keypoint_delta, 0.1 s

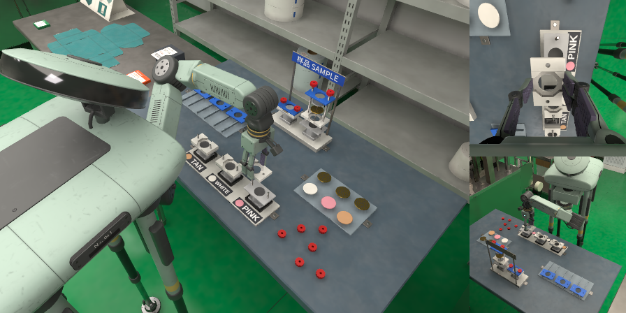R 64 765 675, -1 100 0, -74 0 -67, 53. Base. Camera 899, 0 73 68, 100 0 0

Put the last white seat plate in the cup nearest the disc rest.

R513511465494500493506500503
